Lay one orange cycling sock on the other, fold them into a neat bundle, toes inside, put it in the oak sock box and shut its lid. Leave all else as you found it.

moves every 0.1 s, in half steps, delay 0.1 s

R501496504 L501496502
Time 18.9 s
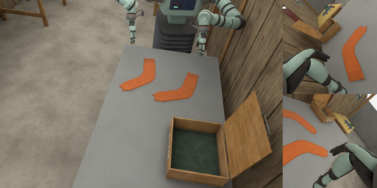C548 R497706560500600500505500400080t513490603i518589604m503590605e452658643 L605711542500600500495500600081t513510603i518411604m503411605e673684588

B499497500
B496491502
B491482504
B487472505
B483464506
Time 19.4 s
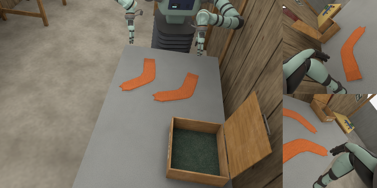C548 R494706561499600500505500400080t513490603i518589604m503590605e448658645 L601711544500600500495499600081t513510603i518411604m503411605e670684590

B480457507
B477451509
B475446510
B474443510
L500498502 B473441510
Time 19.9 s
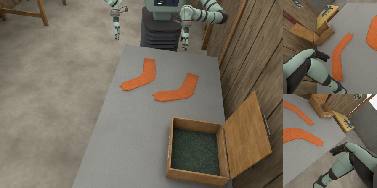C548 R469706570500600500509500400080t513490603i518589604m503590605e423658651 L577711556500600500491500600081t513510603i518411604m503411605e646684603

B473440511
B473441511
B474444510
B475448509
B478452508
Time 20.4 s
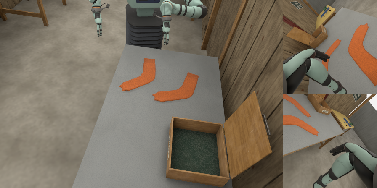C548 R442706577500600500512500401080t513490603i518589604m503590605e391658657 L550711568500600500488500599081t513510603i518411604m503411605e615684618

B481458507
B484466506
B488474505
L508498502 B492483503
B496492501
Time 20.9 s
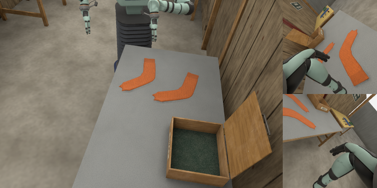C548 R422706583500600500515500401080t513490603i518589604m503590605e369657661 L530711576500600500485500599081t513510603i518411604m503411605e595685628

B499495502
B500489506
B501479512
B501469517
B501460521
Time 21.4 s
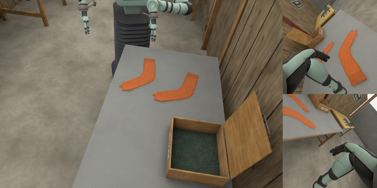C548 R419706580499600500518500402080t513490603i518589604m503590605e363658658 L528711576499600500482500598081t513510603i518411604m503411605e589684630

B501452524
B501446528
B501441531
B502437533
B502435534
